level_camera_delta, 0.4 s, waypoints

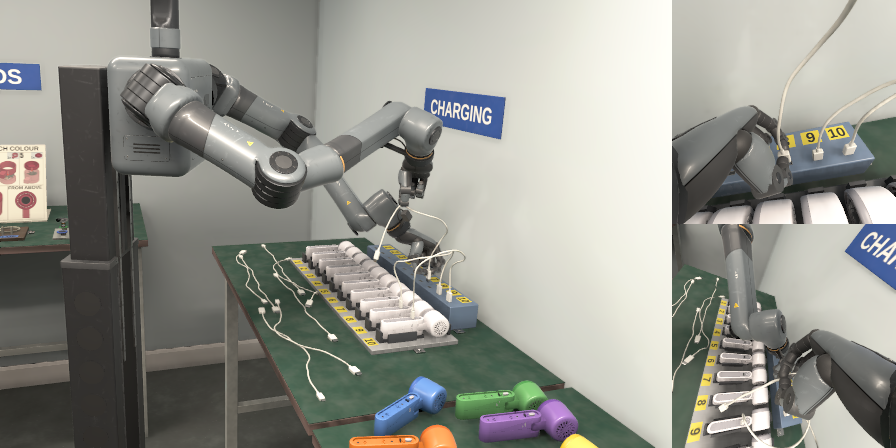R 176 327 1430, -10 100 -1, 21 3 98, 0, tips 18 38 108, 24 50 109, 6 45 63, -14 43 56. L 268 531 1533, 19 91 -36, -84 -3 -54, 0, tips 16 -34 107, 24 -52 109, 6 -45 63, -14 -43 56. Base. Camera 627, 1 25 97, 100 -5 0

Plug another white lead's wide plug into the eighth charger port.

R503505501500500499501t502515491i499485489m500500501r500499501 L503507501500500500501t504484492i499515489m500501501r500500500 B500500500
